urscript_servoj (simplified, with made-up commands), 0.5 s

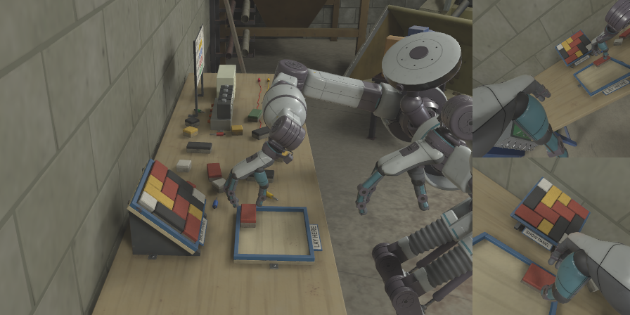R joints 141 5 -96 94 66 -86 93, 736 241 78, 1 0 -100, 100 -4 1, 52, tips 21 20 153, 30 92 155, 6 93 155. L joints -34 73 118 114 99 -98 9, 414 625 290, 0 0 -100, -100 0 0, 119, tips 21 14 152, 30 -130 154, 6 -130 154. Torso joints 271. Base. Camera 792 1681 914, -1 -90 -43, -100 1 0
right: servoj([2.4559, 0.0851, -1.6703, 1.6432, 1.1545, -1.4929, 1.6300])
right: rq_move(144)
right: set_thumb([0.021, 0.020, 0.153])
right: set_index([0.030, 0.092, 0.155])
right: set_middle([0.006, 0.093, 0.155])
left: servoj([-0.5889, 1.2688, 2.0553, 1.9956, 1.7333, -1.7098, 0.1558])
left: rq_move(0)
left: set_thumb([0.021, 0.014, 0.152])
left: set_index([0.030, -0.130, 0.154])
left: set_middle([0.006, -0.130, 0.154])
set_torso([0.271])
set_base([0.000, 0.000, 0.0000])

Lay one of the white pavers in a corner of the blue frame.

right: servoj([2.4446, 0.3535, -1.6588, 1.7407, 1.1861, -1.2622, 1.2198])
right: rq_move(112)
right: set_thumb([0.021, 0.015, 0.153])
right: set_index([0.030, 0.101, 0.155])
right: set_middle([0.006, 0.102, 0.155])
left: servoj([-0.5890, 1.2677, 2.0541, 1.9956, 1.7333, -1.7088, 0.1547])
set_base([0.000, 0.000, 0.0002])
